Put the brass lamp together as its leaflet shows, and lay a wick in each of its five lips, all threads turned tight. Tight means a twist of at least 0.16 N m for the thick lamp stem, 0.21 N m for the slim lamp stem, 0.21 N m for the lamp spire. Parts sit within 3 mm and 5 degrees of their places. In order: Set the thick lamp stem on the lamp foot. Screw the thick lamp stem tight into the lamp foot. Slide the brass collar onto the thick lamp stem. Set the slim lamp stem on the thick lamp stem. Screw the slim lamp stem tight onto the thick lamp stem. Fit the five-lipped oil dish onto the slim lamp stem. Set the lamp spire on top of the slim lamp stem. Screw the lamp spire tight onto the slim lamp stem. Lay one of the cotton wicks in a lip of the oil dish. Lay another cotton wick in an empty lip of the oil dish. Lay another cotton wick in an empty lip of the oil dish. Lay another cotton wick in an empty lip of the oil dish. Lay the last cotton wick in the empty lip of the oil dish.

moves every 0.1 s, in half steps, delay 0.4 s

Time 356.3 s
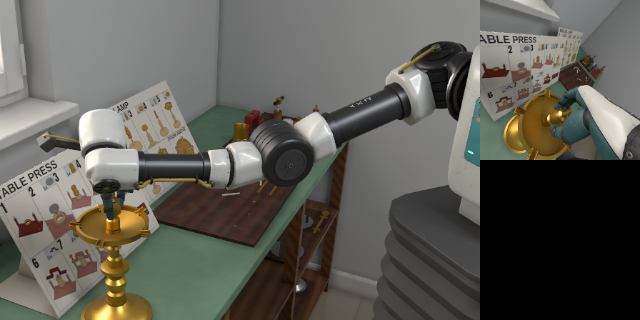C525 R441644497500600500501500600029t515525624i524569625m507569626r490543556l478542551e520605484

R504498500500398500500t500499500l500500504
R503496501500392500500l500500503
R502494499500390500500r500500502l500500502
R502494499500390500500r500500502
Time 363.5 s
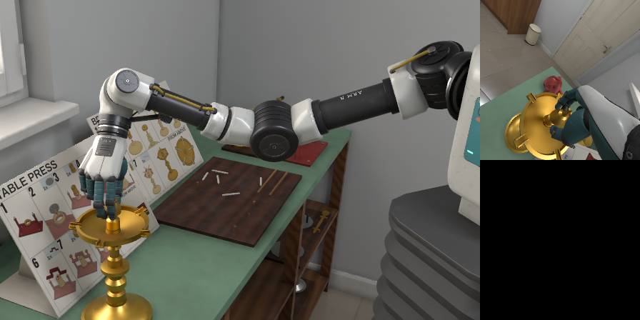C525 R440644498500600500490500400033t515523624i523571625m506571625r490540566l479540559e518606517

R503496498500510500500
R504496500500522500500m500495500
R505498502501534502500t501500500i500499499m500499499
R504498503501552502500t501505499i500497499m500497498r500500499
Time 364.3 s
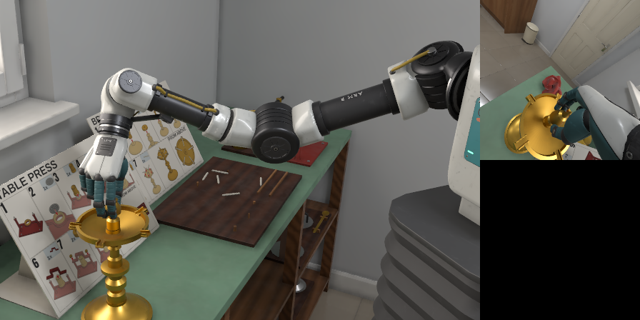C525 R441644498500600500479500402028t514525624i524568626m507568626r490540566l479540559e521610520

R503496498500606500500m500493498r500500497l500500498
R503496498500608500500r500500497l500500498
R503496498500610500500r500500497l500500498
R504496500502608499500
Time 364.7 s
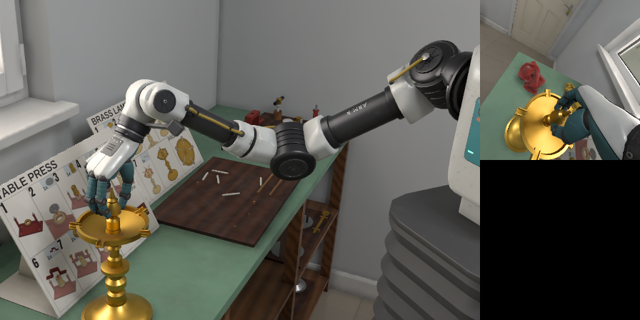C525 R441644498500600500428500430026t515527624i524568626m506568625r490540563l479540557e531623526

R504496500502608499500r500501498l500501498
R503496498502610499500
R502496499502610499500
R502496499502604499500r499501499l500501498
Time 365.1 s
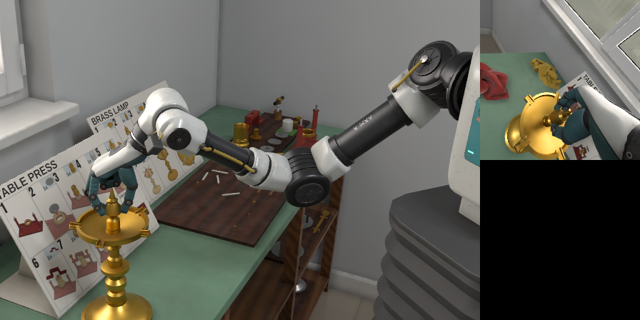C525 R441644498500600499400500492025t515527624i524567625m506567625r491540560l479540555e535631513

R503496498502594499500
R504496500503578501500
R504496500503550501500r500501499
R504496500500528500500
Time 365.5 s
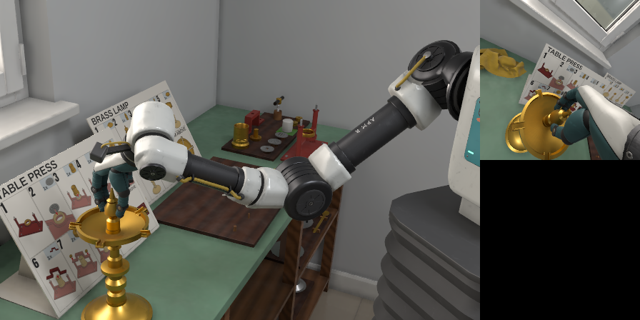C525 R441644497500600499426501567025t515527624i524567625m506567625r491541558l479541552e531626494

R504496500500522500500
R503496501500520500500
R502496499500520500500
R504496500498520501500
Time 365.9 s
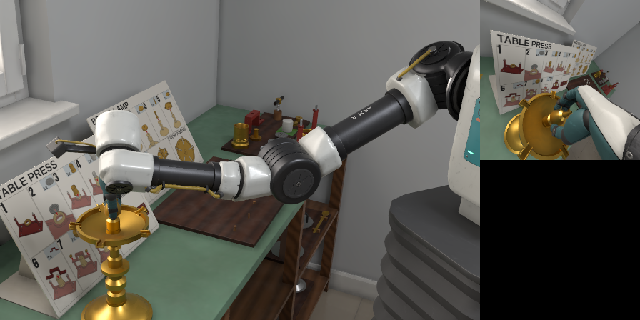C525 R441644497500600500483499598025t515526624i524567625m506567625r490542557l478542551e524613485

R504496500498516501500
hold
hold
Ri499495498m500495498r500501500
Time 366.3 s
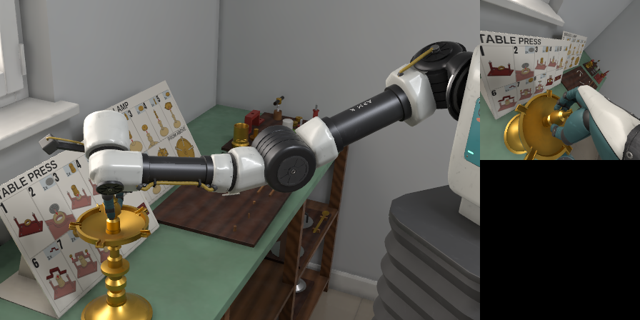C525 R441644497500600500498500600025t514526624i524566625m506567625r490542556l478542551e521606484

R503496498500498500500t501506499i499497499m500498499
R503494498502494499500t500499500i500501500m500501500r500499500
R503494498500484500500t500497500i500502500m500502500r500499500
R503496498500470500500i500502500m500502500
R504496500501450502500
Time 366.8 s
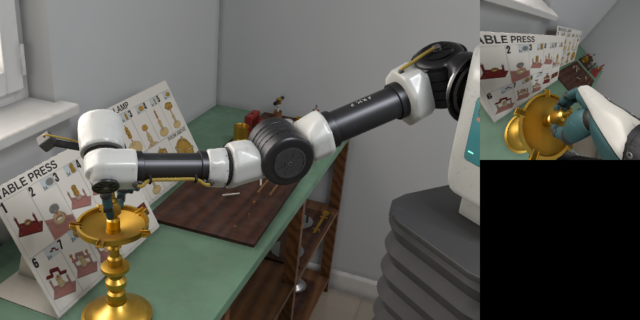C525 R441644497500600500505500600025t514526624i524566625m506567625r490542556l478542551e519603483

R504496500501432502500
R504498500500414500500
R504496500500404500500i500501500m500501500r500500503l500499503
R504496500500396500500r500499504
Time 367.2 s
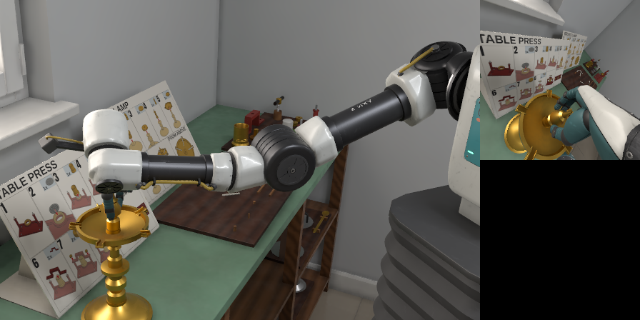C525 R441644497500600500493500600030t514524624i524569625m506569625r490542556l478542551e521608484

R504496500500390500500l501497504
R503496501500390500500r500499506l501499505
R503496501500390500500l500500503
R502494499498390501500r500500504l500500503
